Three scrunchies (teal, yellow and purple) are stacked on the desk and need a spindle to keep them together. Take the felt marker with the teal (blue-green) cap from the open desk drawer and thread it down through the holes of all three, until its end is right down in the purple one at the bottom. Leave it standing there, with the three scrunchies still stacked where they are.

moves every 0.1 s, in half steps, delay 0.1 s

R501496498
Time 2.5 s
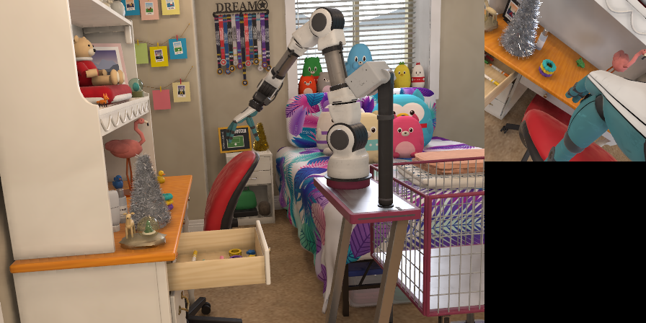C511 R502569722500600500400500493096t515488623i521606624m504606625r487607622e585460675

Rm500498500
Ri498500500m500481499r500489501
R504498498i496500500m500456485r500458494
Ri495500500m502445462r502437467
Rm502459456r503450448
Ri498500500m502483469
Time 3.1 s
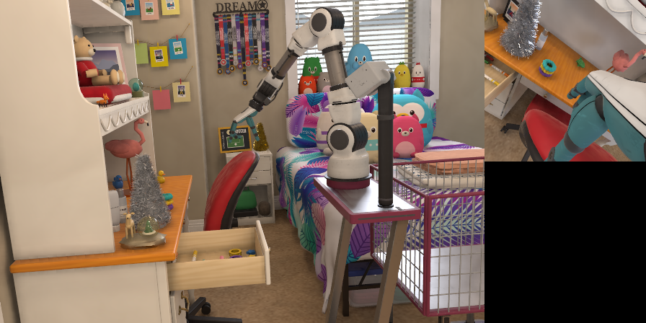C511 R502569722500600500400500493076t515488623i517605624m505552599r488550602e585460675

Rr501496479
Rm500499494r500499493
Rt500501500i500499500m500500496r500500495
R500502493t500512501i500489501m500500497
R495510487497500500500t500514501i500488501r500501498
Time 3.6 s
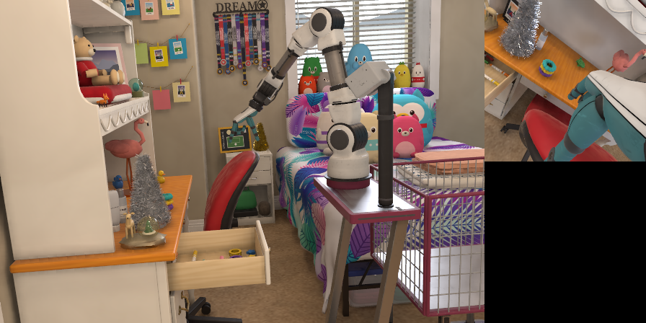C511 R502569722500600500400500493071t515488623i515605624m506544576r490539568e585460675

R487522473493498500500t500515501i500485501
R481536462488496499500t500513500i500486500
R476550448486496500500t500513500i500487500
R469562436481496499500t500513500i500488500
R466568431481496499500t500512500i500488500
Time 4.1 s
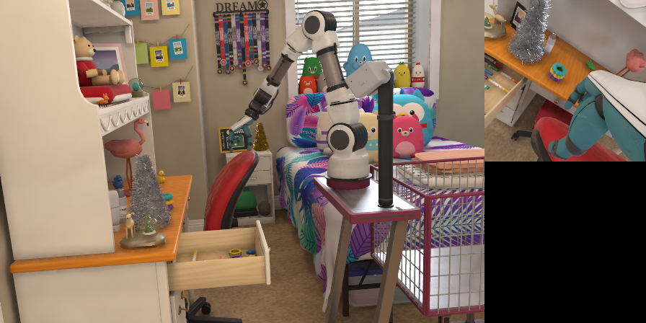C511 R497579712501600490400500491036t515512624i516581625m506544575r490540566e579461679

R466568431481498499500t500510500i500488500
R465568428481498499500t500509500i500495500
R467566430482498497500t500502500i499495500
R466570427482496497500t500503500
R467570430483498496500t500503499i500495499
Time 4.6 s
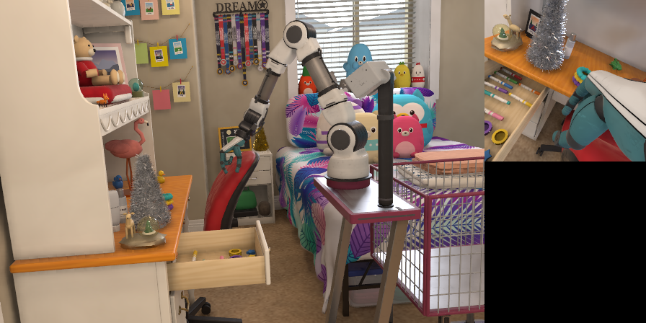C511 R487598693504596474401501488017t515524624i515568625m506544574r490540566e562469689

R468568431485498497500t501514496i502486496m500500497r500500498
R468568428485498497500t500504499i500495499m500500499r500500499
R469568426485498497500t501508498i501492498m500500498r500500498
R469568426487498498500t500494502i499508502m500500502r500500501
R471568427488498499500t499494502i499508502
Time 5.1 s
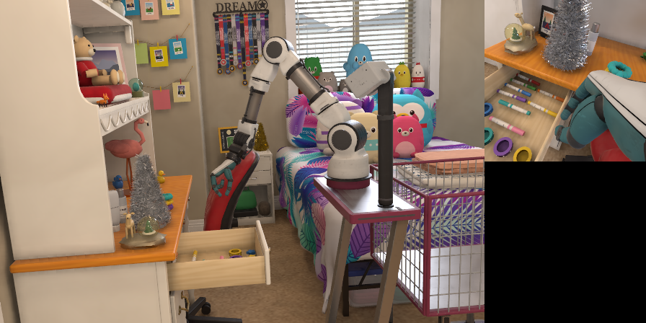C511 R479617673509591460401504486002t516533622i516558623m506544572r490540564e542482696

R469570426488500499500r500500502
R471568427488500499500
R472572426488500499500e427576489
R474572427491502499500e430576482
R474570430494504501500e435574473
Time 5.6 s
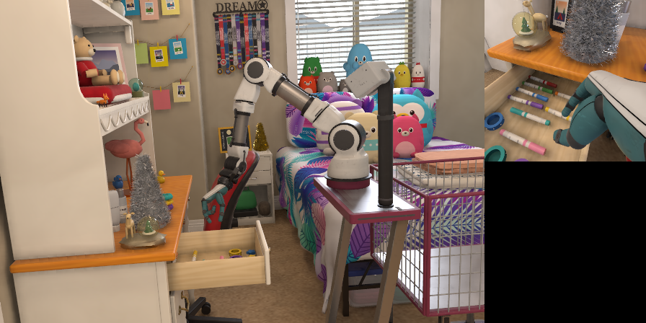C511 R470636654511586451401504484014t515526624i515566625m506544575r490540566e521500695

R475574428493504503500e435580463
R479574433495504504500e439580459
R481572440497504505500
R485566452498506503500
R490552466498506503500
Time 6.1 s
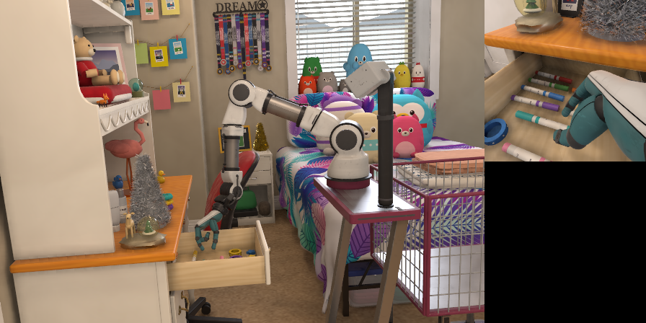C511 R464656637508584446401501487014t515526624i515567625m506544575r490540566e505520685

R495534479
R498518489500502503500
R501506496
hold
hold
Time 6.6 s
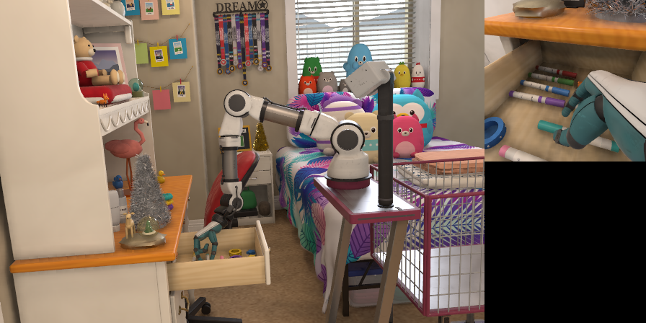C511 R463664633506584446401500490014t515526624i515567625m506544575r490540566e500529680

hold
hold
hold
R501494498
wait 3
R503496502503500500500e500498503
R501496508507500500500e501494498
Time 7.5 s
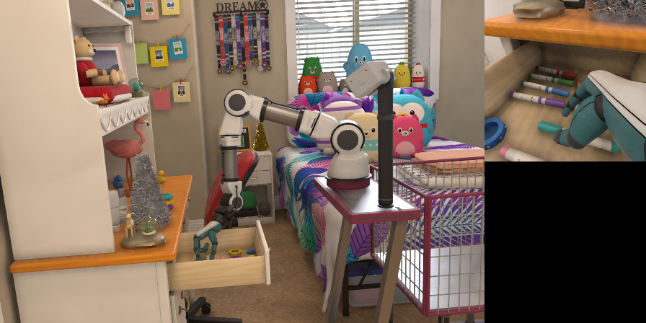C511 R463663633505584446400500490014t515526624i515567625m506544575r490540566e501529680

R502496518510502503500
R501496526516502502500
R502496531520502502500e503478455
R502496538523502502500e502476435
R500496537523502502500e502480428
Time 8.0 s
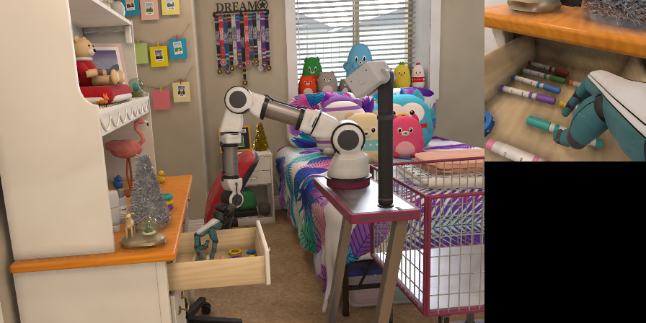C511 R463663639504589455400500491014t515526624i515567625m506544575r490540566e501525675

R501496530519502501500e500488434
R500496520513502502500e503494455
R501496513509502501500e500498476
hold
R502498501
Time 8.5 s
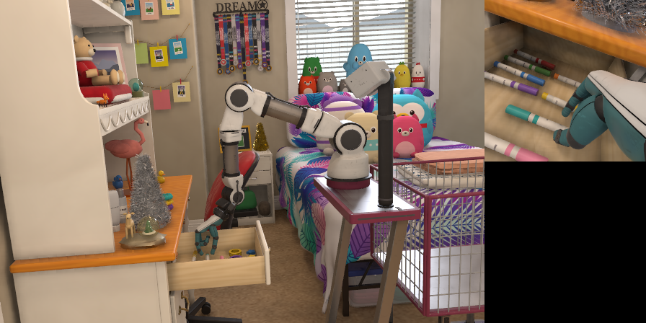C511 R462663647502595468400500493014t515526624i515567625m506544575r490540566e502521662

hold
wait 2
R504500498
R507504497500498500500
R506508499
R504508501
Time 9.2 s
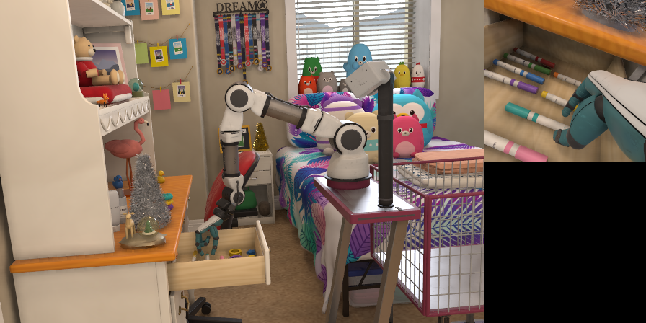C511 R463664647502595469400500493014t515526624i515567625m506544575r490540566e502522661

R503508500
R504508498
R502510497
R501508498
R501508498
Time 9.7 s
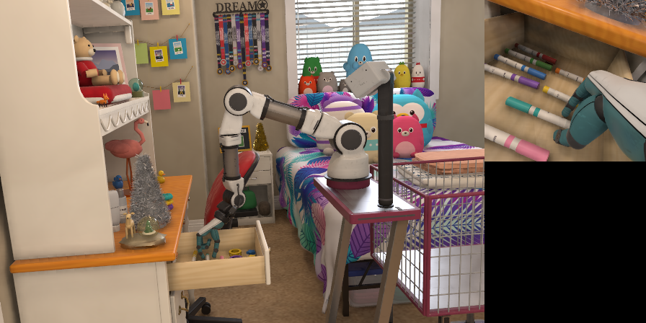C511 R463667647502595469400500492014t515526624i515567625m506544575r490540566e501525661

R503508500e494514484
R503510500e495516477
R501496498e500500507
Re500498517
R501498498
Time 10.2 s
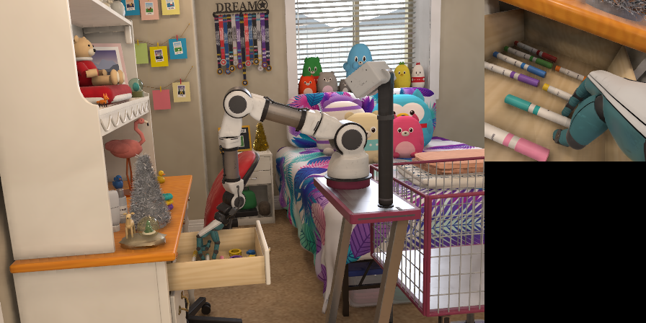C511 R463668647503595469400500492014t515527624i515567625m506544575r490540566e500526660

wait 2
R501498498t501501500
R501496498
hold
R503494500
R503496500
hold
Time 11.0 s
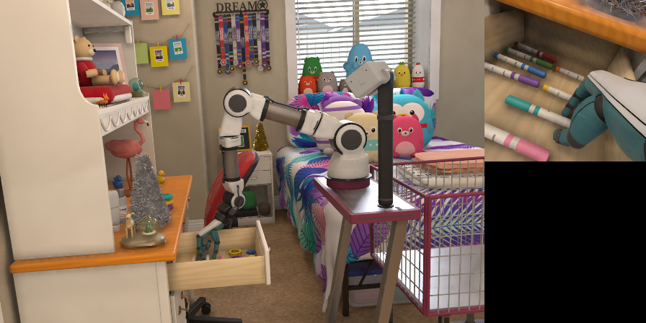C511 R463667647502595469400500492013t515527624i515567625m506544575r490540566e500525660

hold
R501496498
Rt500505500i500495500
hold
Rt499505500i500494500
Rt500505500i501494500
Ri501494500
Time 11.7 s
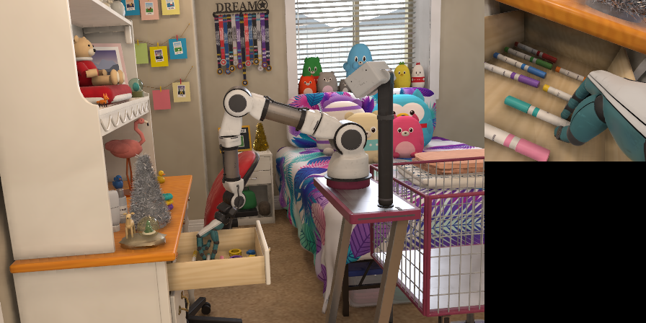C511 R463667647502595469400500492006t515532625i515562626m506544574r490540566e500525660

Rt500503499i500496499
Rt501507497i501493497m500500498r500500498
Rt501512496i502489496m500500497r500500497
Rm500500497
Ri502489496m500500497r500500497
Rm500500497r500500497
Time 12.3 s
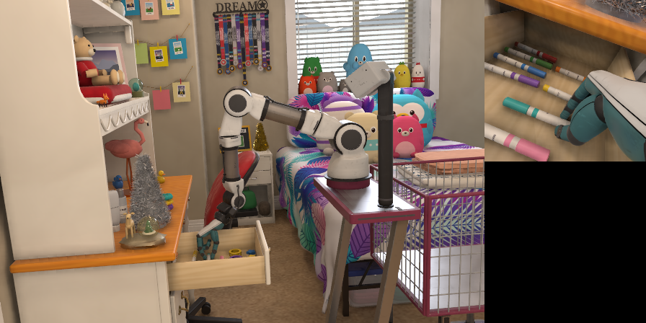C511 R463667647502595469400500492004t515533624i516560626m506544572r490540564e500525660

Rm500500497
Rm500500497r500500497
R501490498503500500500
R500480500504498498500m500500497r500501497
R499460502507498493500
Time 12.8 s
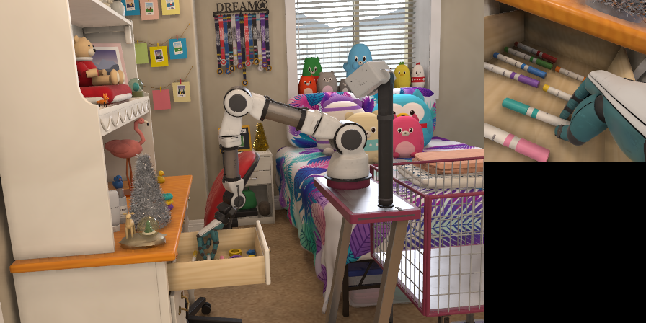C511 R463667647503595469400500492004t515533624i516559625m506544568r490540559e500525660

R497440505514496490500m500500497r500501498e531438463
R494420508520496490500
R491410516528496488500t502512497m500501498r500501499
R487408525534498487500
R483408527537498490500
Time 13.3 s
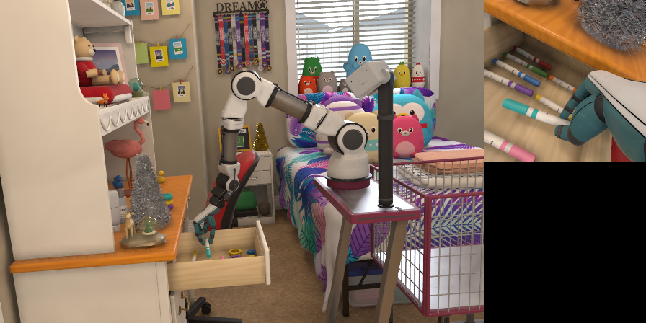C511 R462654649510598481401508490004t515533624i516559625m506544564r490542557e510508653

R482416529537500492500
R476418530536500494500
R472422529538502495500
R471426531538502498500
R474430526539502501500
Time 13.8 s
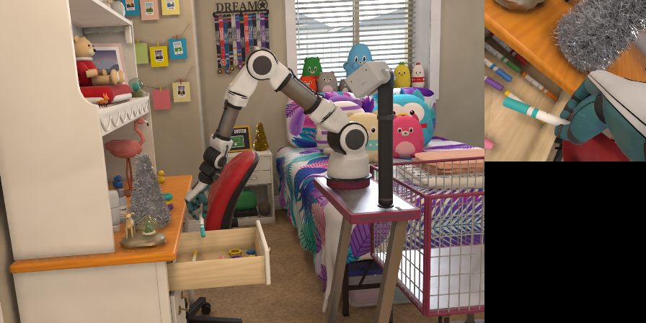C511 R456630660518597516402519495004t516534624i516560625m506545563r490542556e523492644

R472432529539502503500
R470434528537502507500
R467436528537500510500
R467438528535500513500
R466438527536498516500
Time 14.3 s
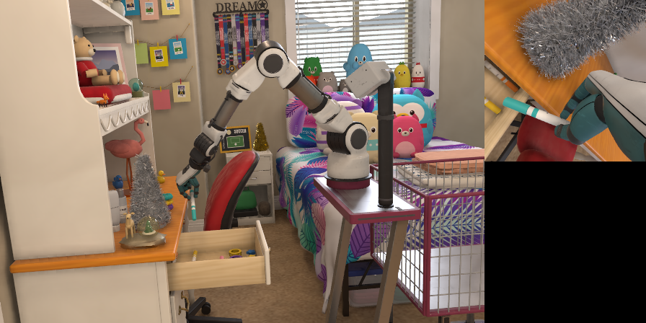C511 R449612669515587546401515503004t516534624i516560625m506545563r490542556e530491627

R465442529536496516500e514558392
R464444526534494517500e511576388
R464446526533492519500
R466448527533490519500
R463452528533488516500
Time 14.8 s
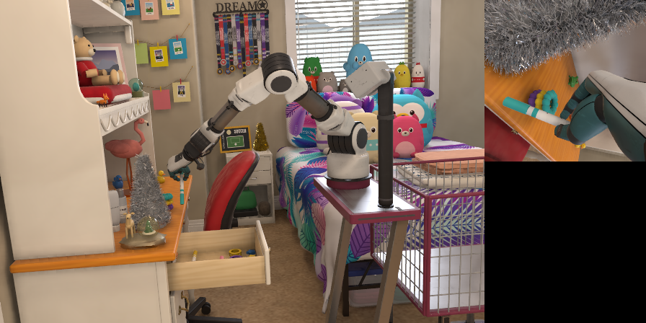C511 R438597678501571570400500502004t516534624i516560625m506545563r490542556e534505602

R463456525532484513500
R460464525531480512500
R460474525530478509500
R460486528529474504500e470678481
R463498528526472499500
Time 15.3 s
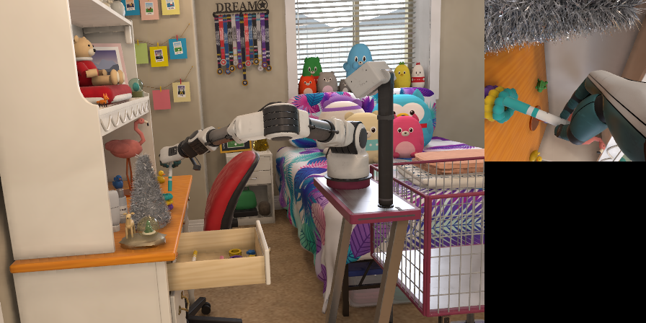C511 R428586685484551584401490488004t516534624i516560625m506545563r490542556e532543583

R467506526522474496500
R473510520520476497500
R481508516515480496500
R490506510510486497500
R495502507506492499500
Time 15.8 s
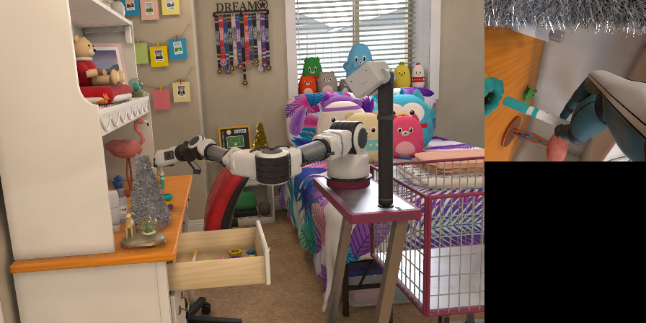C511 R418586691464533587407498463004t516534624i516560625m506545563r490542556e524574587

hold
hold
hold
hold
R503502500
R503508500
